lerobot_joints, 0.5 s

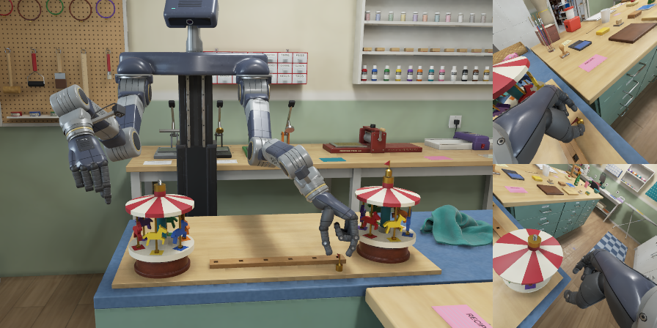R joints 2 66 14 50 13 -87 -26, 696 -197 194, -6 16 -98, 94 34 0, 23, tips 15 20 125, 16 73 125, 6 44 74, -10 40 66, -21 39 59. L joints 2 59 9 34 -38 -61 79, 745 335 62, 33 -9 -94, -32 -95 -2, 17, tips 15 -24 125, 15 -69 125, 6 -44 74, -10 -40 66, -21 -39 59. Torso joints 632. Base. Camera 1675 20 470, -97 10 -21, 10 99 1
{"right_j1.pos": 2.0, "right_j2.pos": 66.1, "right_j3.pos": 14.4, "right_j4.pos": 50.1, "right_j5.pos": 12.5, "right_j6.pos": -86.7, "right_j7.pos": -25.5, "right_grip.pos": 24, "right_thumb_x.pos": 15.1, "right_thumb_y.pos": 20.0, "right_thumb_z.pos": 124.7, "right_index_x.pos": 15.6, "right_index_y.pos": 73.1, "right_index_z.pos": 125.4, "right_middle_x.pos": 6.5, "right_middle_y.pos": 43.6, "right_middle_z.pos": 74.4, "right_ring_x.pos": -9.6, "right_ring_y.pos": 40.1, "right_ring_z.pos": 65.8, "right_little_x.pos": -21.4, "right_little_y.pos": 39.4, "right_little_z.pos": 59.1, "left_j1.pos": 1.6, "left_j2.pos": 58.7, "left_j3.pos": 9.1, "left_j4.pos": 33.8, "left_j5.pos": -38.1, "left_j6.pos": -60.9, "left_j7.pos": 78.5, "left_grip.pos": 17, "left_thumb_x.pos": 14.9, "left_thumb_y.pos": -24.5, "left_thumb_z.pos": 124.7, "left_index_x.pos": 14.9, "left_index_y.pos": -68.6, "left_index_z.pos": 125.0, "left_middle_x.pos": 6.3, "left_middle_y.pos": -43.5, "left_middle_z.pos": 74.4, "left_ring_x.pos": -9.9, "left_ring_y.pos": -40.2, "left_ring_z.pos": 65.8, "left_little_x.pos": -21.0, "left_little_y.pos": -39.3, "left_little_z.pos": 59.5, "t1.pos": 632.2, "forward.pos": 0.0, "left.pos": 0.0, "turn_left.pos": 0.0}

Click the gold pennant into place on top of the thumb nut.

{"right_j1.pos": 2.0, "right_j2.pos": 66.1, "right_j3.pos": 14.4, "right_j4.pos": 50.1, "right_j5.pos": 12.5, "right_j6.pos": -86.7, "right_j7.pos": -25.5, "right_grip.pos": 24, "right_thumb_x.pos": 15.2, "right_thumb_y.pos": 20.1, "right_thumb_z.pos": 124.8, "right_index_x.pos": 15.8, "right_index_y.pos": 73.4, "right_index_z.pos": 125.4, "right_middle_x.pos": 6.5, "right_middle_y.pos": 43.6, "right_middle_z.pos": 74.5, "right_ring_x.pos": -9.6, "right_ring_y.pos": 40.5, "right_ring_z.pos": 65.2, "right_little_x.pos": -21.3, "right_little_y.pos": 39.5, "right_little_z.pos": 59.0, "left_j1.pos": 2.3, "left_j2.pos": 57.9, "left_j3.pos": 8.3, "left_j4.pos": 28.6, "left_j5.pos": -39.5, "left_j6.pos": -56.0, "left_j7.pos": 82.6, "left_grip.pos": 17, "left_thumb_x.pos": 15.0, "left_thumb_y.pos": -24.5, "left_thumb_z.pos": 124.8, "left_index_x.pos": 14.6, "left_index_y.pos": -68.8, "left_index_z.pos": 125.0, "left_middle_x.pos": 6.3, "left_middle_y.pos": -43.5, "left_middle_z.pos": 74.5, "left_ring_x.pos": -9.9, "left_ring_y.pos": -40.2, "left_ring_z.pos": 65.9, "left_little_x.pos": -20.6, "left_little_y.pos": -39.6, "left_little_z.pos": 59.0, "t1.pos": 632.2, "forward.pos": 0.0, "left.pos": 0.0, "turn_left.pos": 0.0}
